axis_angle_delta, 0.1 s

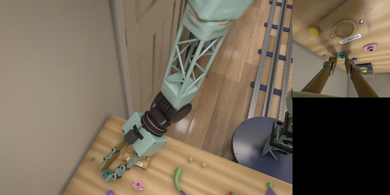R 707 660 35, 41 59 -69, -82 57 0, 33. Camera 479 838 854, 24 -52 -82, -91 -42 0

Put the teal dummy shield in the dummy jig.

position: 0.0 0.0 0.0; rotation: -0.84 0.49 -0.22 0.1; gripper: 0.0
